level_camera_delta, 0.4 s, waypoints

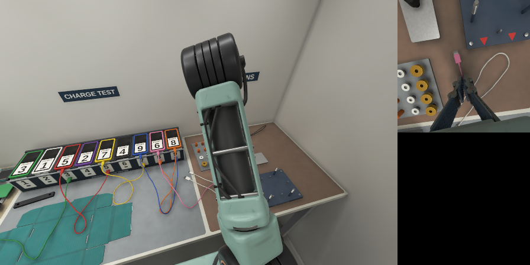R 128 669 444, 1 100 -1, 36 -1 -93, 2. Base. Camera 699, 0 65 76, 100 0 0

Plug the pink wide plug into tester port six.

R483502505501510500521
